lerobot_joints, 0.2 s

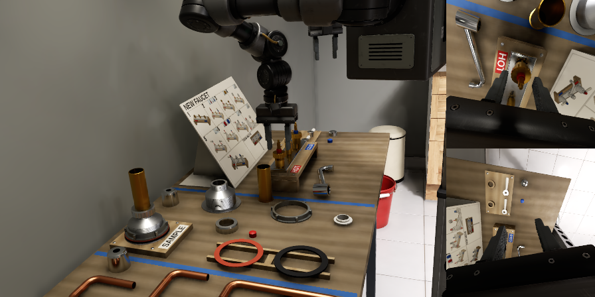R joints 124 51 -121 133 -73 13 44, 399 -330 317, 0 0 -100, -82 -57 0, 50. L joints 94 6 -123 120 -59 -13 124, 371 88 126, 0 0 -100, 97 25 0, 44. Torso joints 881. Base. Camera -238 1139 553, 58 -75 -33, -81 -58 -10
{"right_j1.pos": 124.2, "right_j2.pos": 50.5, "right_j3.pos": -120.9, "right_j4.pos": 133.2, "right_j5.pos": -73.1, "right_j6.pos": 13.0, "right_j7.pos": 44.1, "right_grip.pos": 46, "left_j1.pos": 93.7, "left_j2.pos": 5.7, "left_j3.pos": -123.5, "left_j4.pos": 119.9, "left_j5.pos": -58.7, "left_j6.pos": -12.7, "left_j7.pos": 124.3, "left_grip.pos": 40, "t1.pos": 880.8, "forward.pos": 0.0, "left.pos": 0.0, "turn_left.pos": 0.0}

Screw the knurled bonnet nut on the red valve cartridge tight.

{"right_j1.pos": 124.2, "right_j2.pos": 50.5, "right_j3.pos": -120.9, "right_j4.pos": 133.2, "right_j5.pos": -73.1, "right_j6.pos": 13.0, "right_j7.pos": 44.1, "right_grip.pos": 46, "left_j1.pos": 94.1, "left_j2.pos": 5.7, "left_j3.pos": -123.3, "left_j4.pos": 120.2, "left_j5.pos": -58.7, "left_j6.pos": -12.4, "left_j7.pos": 122.1, "left_grip.pos": 40, "t1.pos": 880.8, "forward.pos": 0.0, "left.pos": 0.0, "turn_left.pos": 0.0}
